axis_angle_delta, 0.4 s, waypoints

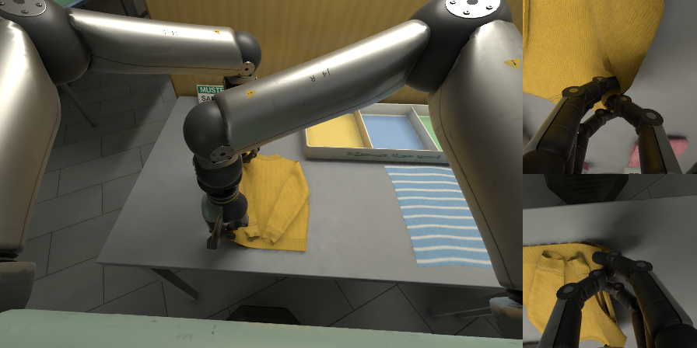R 349 94 65, -1 4 -100, 0 100 4, 0, tips 0 -2 143, 23 -12 140, 0 12 149, -23 -9 142. L 583 80 66, 1 2 -100, 0 100 2, 0, tips 0 4 144, 23 5 143, 0 -13 149, -23 9 141. Base. Head 3 52. Camera 130 5 559, 61 3 -79, 5 -100 0

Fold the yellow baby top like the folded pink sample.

right position: 0.0 -0.8 -0.1; rotation: 1.00 0.09 0.00 3.9; thumb: 0.0 1.8 -1.2; index: 0.0 0.0 0.0; middle: 0.0 -2.2 -0.9; ring: 0.0 -0.4 -0.2
left position: 0.0 -0.6 -0.1; rotation: 1.00 0.08 -0.01 2.8; thumb: 0.0 -2.3 -1.5; index: 0.0 0.5 -0.3; middle: 0.0 2.3 -1.0; ring: 0.0 0.1 -0.1
base: 0.0 0.0 0.0
